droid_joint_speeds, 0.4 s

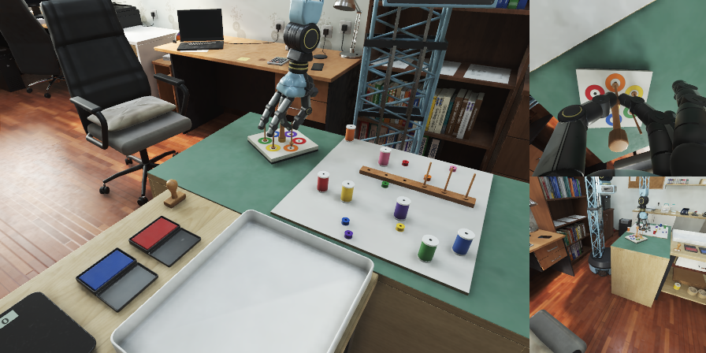R joints 37 59 -1 113 1 4 9, 517 -362 896, 6 -6 -100, 67 -73 9, 0, tips 0 -13 175, 30 98 175, 0 10 177, -30 99 175. Torso joints 758. Base. Camera 1555 -166 1390, -80 -23 -56, -26 96 -2

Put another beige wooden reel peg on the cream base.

[-0.01, 0.03, -0.01, -0.01, 0.00, -0.04, 0.00, 1.00, 0.000, 0.000, 0.000, 0.000, 0.000, 0.000, 0.000, 0.000, 0.000, 0.000, 0.000, 0.000, 0.000, 0.000, 0.000, 0.000]
